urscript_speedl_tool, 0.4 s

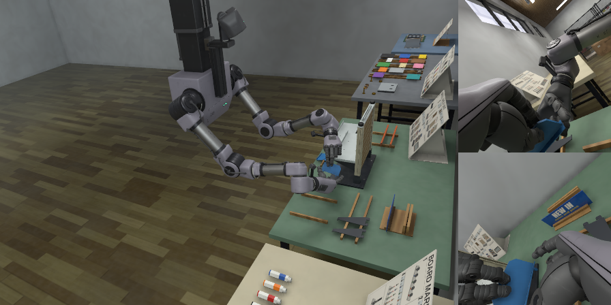R 364 921 1361, 34 13 93, 84 41 -36, 64, tips 15 -8 124, 25 100 126, 5 43 72, -11 41 63, -27 37 58. L 367 883 1389, -7 84 -53, 14 53 83, 0, tips 15 -40 123, 21 -52 126, 5 -52 124, -12 -42 56, -28 -39 51. Base. Camera 1095, -5 49 87, 99 10 0

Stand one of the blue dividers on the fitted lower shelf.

speedl(in_tool([0.001, 0.000, -0.059, 0.00, 0.00, 0.00]), a=5) # right
rq_move(85) # right
set_thumb([0.000, 0.000, 0.000]) # right
set_index([0.000, 0.000, 0.000]) # right
set_middle([0.000, 0.000, 0.003]) # right
set_ring([0.001, -0.002, 0.003]) # right
set_little([0.000, 0.000, 0.000]) # right
speedl(in_tool([0.000, 0.000, 0.000, 0.00, 0.00, 0.00]), a=5) # left
rq_move(255) # left
set_thumb([0.000, 0.000, 0.000]) # left
set_index([0.000, 0.000, 0.000]) # left
set_middle([0.000, 0.000, 0.000]) # left
set_ring([0.000, 0.000, 0.000]) # left
set_little([0.000, 0.000, 0.000]) # left
set_base([0.000, 0.000, 0.000])
